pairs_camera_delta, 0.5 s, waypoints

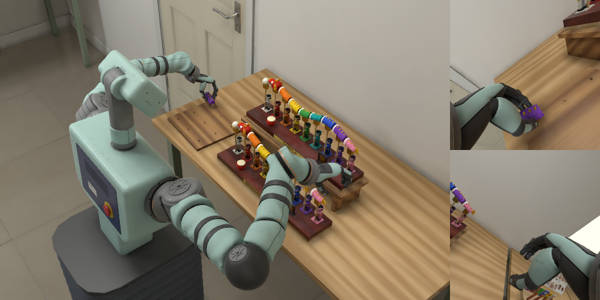R 283 96 1410, 34 63 69, 89 -45 -3, 39, tips 12 14 104, 20 65 105, 6 65 105. L -62 -211 2214, 12 87 48, -84 35 -42, 19, tips 13 -24 104, 20 -55 105, 5 -55 105. Base. Camera 1381, -2 -74 -67

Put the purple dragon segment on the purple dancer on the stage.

R: position x=+0 y=+0 z=+0 rotation rx=+0.1 ry=+0.0 rz=+0.0 grip=+1 thumb thumb_x=+0 thumb_y=+0 thumb_z=+0 index index_x=+0 index_y=+0 index_z=+0 middle middle_x=+0 middle_y=+0 middle_z=+0 | L: position x=+79 y=+24 z=-170 rotation rx=-1.4 ry=-0.4 rz=-1.2 grip=-15 thumb thumb_x=+1 thumb_y=-8 thumb_z=-2 index index_x=-1 index_y=+3 index_z=-1 middle middle_x=+0 middle_y=+5 middle_z=-1 | base forward=+0 left=+0 turn_left=+0.0
